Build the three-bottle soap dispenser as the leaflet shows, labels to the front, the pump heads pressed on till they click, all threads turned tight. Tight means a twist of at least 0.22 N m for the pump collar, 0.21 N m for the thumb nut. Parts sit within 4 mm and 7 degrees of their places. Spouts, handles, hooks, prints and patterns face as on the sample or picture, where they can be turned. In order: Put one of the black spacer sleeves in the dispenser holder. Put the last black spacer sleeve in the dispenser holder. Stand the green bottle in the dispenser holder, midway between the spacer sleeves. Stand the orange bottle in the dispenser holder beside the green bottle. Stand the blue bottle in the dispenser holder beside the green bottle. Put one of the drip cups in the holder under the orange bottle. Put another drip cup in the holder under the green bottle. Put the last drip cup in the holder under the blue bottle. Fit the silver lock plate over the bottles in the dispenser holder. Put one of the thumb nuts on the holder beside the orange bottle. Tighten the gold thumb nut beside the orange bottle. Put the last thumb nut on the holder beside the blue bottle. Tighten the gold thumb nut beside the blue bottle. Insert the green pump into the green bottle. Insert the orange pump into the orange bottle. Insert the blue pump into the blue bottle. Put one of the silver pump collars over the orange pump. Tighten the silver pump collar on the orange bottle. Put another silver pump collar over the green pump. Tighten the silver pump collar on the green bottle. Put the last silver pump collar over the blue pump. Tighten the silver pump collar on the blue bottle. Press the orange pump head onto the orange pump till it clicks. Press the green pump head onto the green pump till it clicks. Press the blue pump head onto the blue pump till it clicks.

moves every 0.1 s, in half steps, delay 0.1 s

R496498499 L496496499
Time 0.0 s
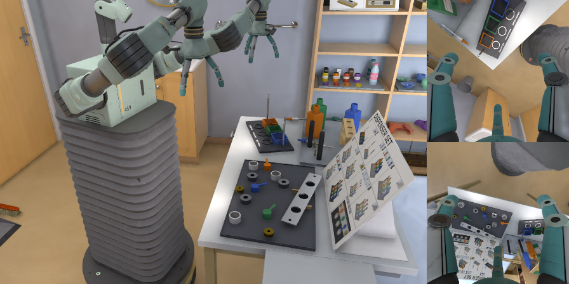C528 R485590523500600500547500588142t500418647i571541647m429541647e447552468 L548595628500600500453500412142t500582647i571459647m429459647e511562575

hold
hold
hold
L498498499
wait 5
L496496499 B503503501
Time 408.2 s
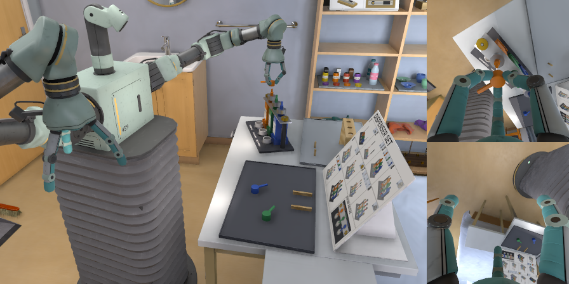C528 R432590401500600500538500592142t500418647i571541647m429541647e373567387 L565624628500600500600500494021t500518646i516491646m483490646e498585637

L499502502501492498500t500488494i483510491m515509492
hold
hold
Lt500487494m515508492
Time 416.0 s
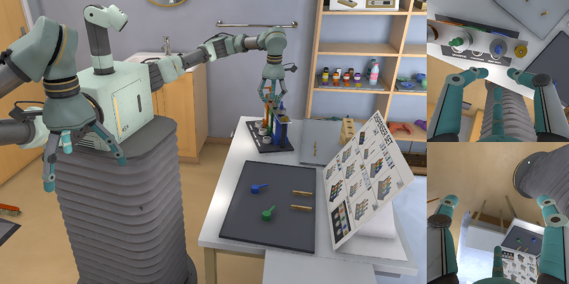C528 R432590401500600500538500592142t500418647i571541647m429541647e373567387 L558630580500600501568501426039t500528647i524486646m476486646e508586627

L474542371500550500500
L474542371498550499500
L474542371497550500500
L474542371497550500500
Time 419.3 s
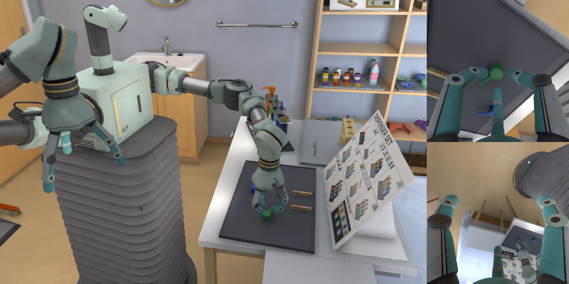C528 R432590400500600500538500592142t500418647i571541647m429541647e373567387 L538672463500600500428500430039t500528647i524486646m476486646e519604530

L502530501
L500522503t500495500i497502500m504502500
L498510503t500496500i496502500m504502500
L498502503t500496500m504502500
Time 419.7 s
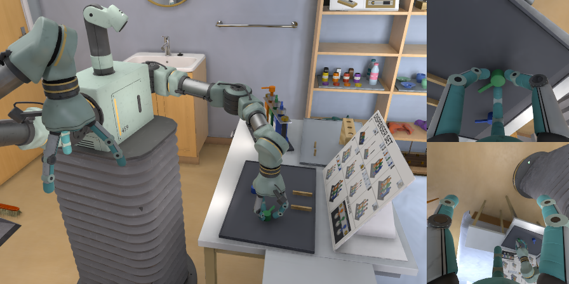C528 R432590400500600500538500592142t500418647i571541647m429541647e373567387 L539676463500600500429500429029t500521646i521488646m480488646e519606530

Lt500495500i497502500m504502500
Lt500496500i496502500m504503500
Lt500501500m499500500
Lt500496499i496502499m504503498
Lt500489495i488507494m514509493
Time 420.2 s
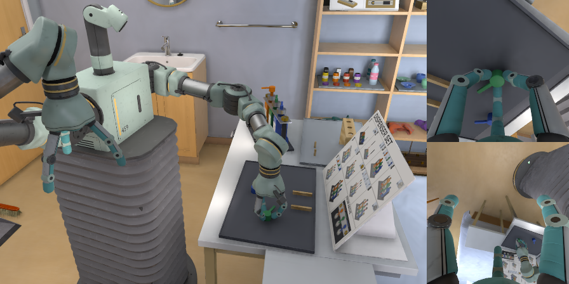C528 R432590400500600500538500592142t500418647i571541647m429541647e373567387 L539676463500600500429500429025t500519647i518490647m482489647e519606530

Lt500485493i484509491m518511490
hold
L499498504
L500498507
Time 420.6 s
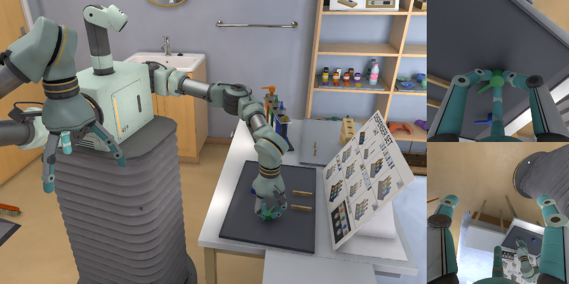C528 R432590400500600500538500592142t500418647i571541647m429541647e373567387 L539676463500600500429500429021t500517646i517490646m483490646e519607530

hold
hold
hold
hold
L499484504500492500500
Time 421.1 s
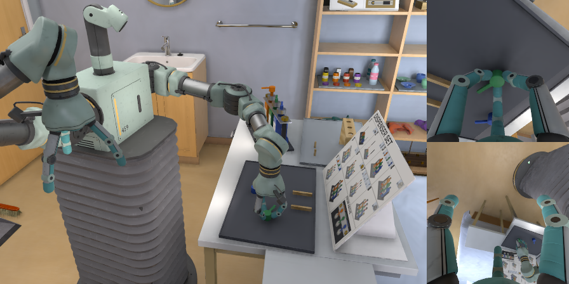C528 R432590400500600500538500592142t500418647i571541647m429541647e373567387 L539676463500600500429500429021t500517646i517490646m483490646e519607530

L498468513500480500500
L497446542498458499500
L498432578498440499500
L498430609498436499500e542476616
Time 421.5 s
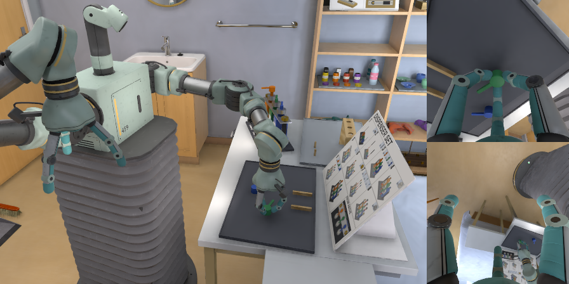C528 R432590400500600500538500592142t500418647i571541647m429541647e373567387 L539670468500600500444500417021t500517646i517490646m483490646e522603537

L500434628500442500500e538478626
L498442636500450503500t500485492i482511489m519511489
L499446639500456503500t500483492i480512488m521513488
L499450639502456501500t500482490i478513486m523514485
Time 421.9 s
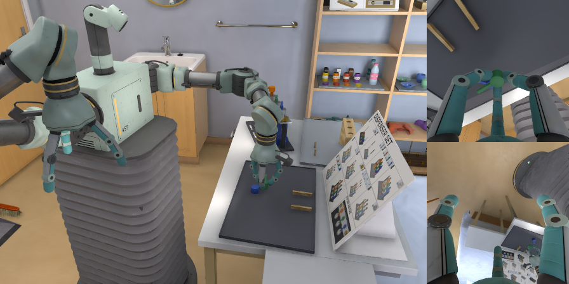C528 R432590401500600500538500592142t500418647i571541647m429541647e373567387 L539660490500600500473500404021t500517646i517490646m484490646e528599560

L499450639500454500500
L500454640500448500500
L505452641500446500500m522514486
L509452639502444501500t500484492i480512488m520513488
